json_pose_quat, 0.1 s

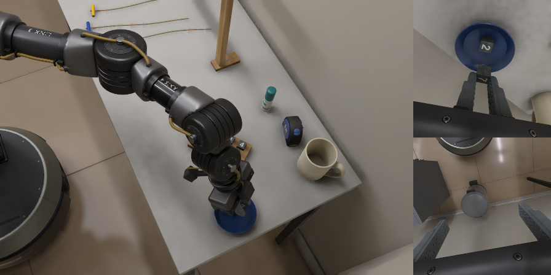R 455 53 1053, 0 0 -100, 0 100 0, 110. L 615 700 834, 33 23 -92, -58 81 0, 19. Camera 802 468 1750, -37 23 -90, 44 90 5
{"right": {"position": [0.455, 0.053, 1.053], "rotation": [0.000, 0.000, 1.000, 0.000], "gripper": 0.110}, "left": {"position": [0.615, 0.700, 0.834], "rotation": [0.196, -0.300, 0.932, 0.062], "gripper": 0.019}}

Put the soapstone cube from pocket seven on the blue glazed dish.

{"right": {"position": [0.454, 0.053, 1.053]}, "left": {"position": [0.620, 0.699, 0.823], "rotation": [0.199, -0.300, 0.931, 0.063], "gripper": 0.000}}
